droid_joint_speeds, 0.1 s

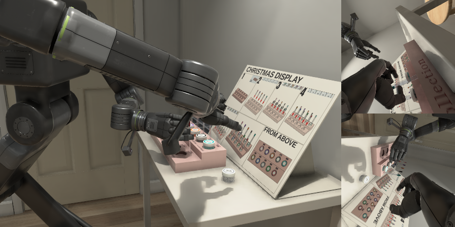R joints 98 59 -120 86 -5 46 7, 533 -217 177, 71 50 -50, -58 81 0, 25, tips 15 19 125, 15 75 126, 6 43 74, -10 40 66, -21 39 59. L joints 29 13 -79 103 -54 -67 5, 446 -43 86, 91 38 -19, -40 91 -12, 12, tips 17 -28 106, 18 -66 107, 7 -43 74, -10 -40 65, -22 -39 59. Torso joints 303. Base. Camera 488 -840 367, -13 96 -26, 99 13 0

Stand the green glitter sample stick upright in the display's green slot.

[0.00, 0.00, 0.00, 0.00, 0.00, 0.00, 0.00, 0.73, 0.000, 0.000, 0.000, 0.000, 0.000, 0.000, 0.000, 0.000, 0.000, 0.000, 0.000, 0.000, 0.000, 0.000, 0.000, -0.03, -0.03, -0.02, 0.05, -0.02, -0.05, -0.05, 0.88, 0.000, 0.000, 0.000, 0.000, 0.000, 0.000, 0.000, 0.000, 0.000, 0.000, 0.000, 0.000, 0.000, 0.000, 0.000, 0.000, 0.000, 0.000, 0.00]
